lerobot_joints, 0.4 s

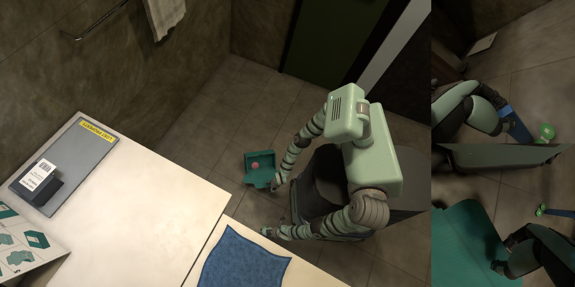R joints 53 6 -91 32 23 -34 -14, 397 -102 155, 45 -51 -73, -18 75 -64, 10, tips 12 28 104, 17 51 105, 5 51 105. L joints 37 6 -15 19 28 12 6, 409 188 132, -4 -22 -97, -98 -16 8, 10, tips 12 -27 104, 18 -49 105, 3 -50 105. Torso joints 18. Base. Camera 651 501 1757, 6 -49 -87, -100 -9 -2
{"right_j1.pos": 52.9, "right_j2.pos": 5.7, "right_j3.pos": -90.7, "right_j4.pos": 31.8, "right_j5.pos": 22.9, "right_j6.pos": -34.0, "right_j7.pos": -14.0, "right_grip.pos": 13, "right_thumb_x.pos": 12.2, "right_thumb_y.pos": 28.4, "right_thumb_z.pos": 104.0, "right_index_x.pos": 16.9, "right_index_y.pos": 51.0, "right_index_z.pos": 105.3, "right_middle_x.pos": 4.6, "right_middle_y.pos": 51.3, "right_middle_z.pos": 105.3, "left_j1.pos": 36.8, "left_j2.pos": 5.8, "left_j3.pos": -15.5, "left_j4.pos": 19.0, "left_j5.pos": 27.5, "left_j6.pos": 11.9, "left_j7.pos": 5.9, "left_grip.pos": 12, "left_thumb_x.pos": 12.5, "left_thumb_y.pos": -27.1, "left_thumb_z.pos": 104.4, "left_index_x.pos": 17.5, "left_index_y.pos": -48.6, "left_index_z.pos": 105.3, "left_middle_x.pos": 2.9, "left_middle_y.pos": -49.9, "left_middle_z.pos": 105.3, "t1.pos": 17.6, "forward.pos": 0.0, "left.pos": 0.0, "turn_left.pos": 0.0}

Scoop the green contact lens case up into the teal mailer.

{"right_j1.pos": 52.8, "right_j2.pos": 13.1, "right_j3.pos": -88.2, "right_j4.pos": 48.2, "right_j5.pos": 21.9, "right_j6.pos": -38.4, "right_j7.pos": -10.3, "right_grip.pos": 50, "right_thumb_x.pos": 12.3, "right_thumb_y.pos": 12.7, "right_thumb_z.pos": 104.0, "right_index_x.pos": 18.0, "right_index_y.pos": 65.7, "right_index_z.pos": 105.4, "right_middle_x.pos": 3.5, "right_middle_y.pos": 66.1, "right_middle_z.pos": 105.4, "left_j1.pos": 35.8, "left_j2.pos": 5.0, "left_j3.pos": -14.1, "left_j4.pos": 19.2, "left_j5.pos": 27.5, "left_j6.pos": 12.9, "left_j7.pos": 3.3, "left_grip.pos": 0, "left_thumb_x.pos": 14.3, "left_thumb_y.pos": -49.0, "left_thumb_z.pos": 95.5, "left_index_x.pos": 16.7, "left_index_y.pos": -34.4, "left_index_z.pos": 99.3, "left_middle_x.pos": 3.7, "left_middle_y.pos": -42.6, "left_middle_z.pos": 102.2, "t1.pos": 17.6, "forward.pos": -0.1, "left.pos": 0.0, "turn_left.pos": 0.0}
